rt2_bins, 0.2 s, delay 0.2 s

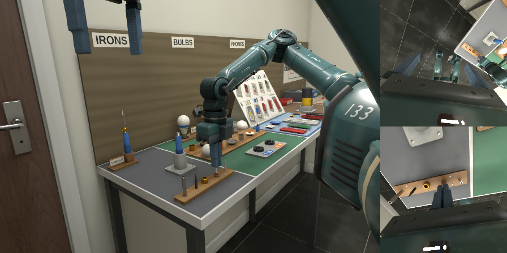R 405 -139 55, 1 1 -100, -34 -94 -1, 3. L 471 156 364, 0 0 -100, 0 -100 0, 110. Base. Camera 205 471 331, 40 -88 -25, -92 -40 -6

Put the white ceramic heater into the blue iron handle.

0 135 126 160 128 128 128 254 128 128 128 128 128 128 0 128 128 128
